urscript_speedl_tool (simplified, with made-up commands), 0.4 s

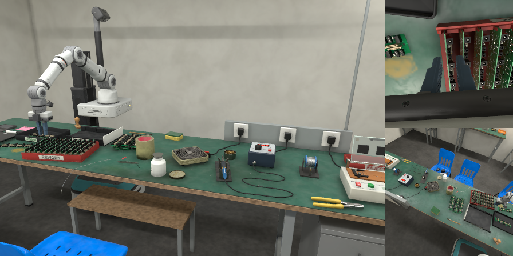R -821 479 1442, -1 100 -1, 99 1 -11, 20. Base. Camera 569, 0 30 95, 100 0 0

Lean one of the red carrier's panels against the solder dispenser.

speedl(in_tool([0.000, 0.000, 0.013, 0.00, 0.00, 0.00]), a=5)
rq_move(209)
set_base([0.000, 0.000, 0.000])
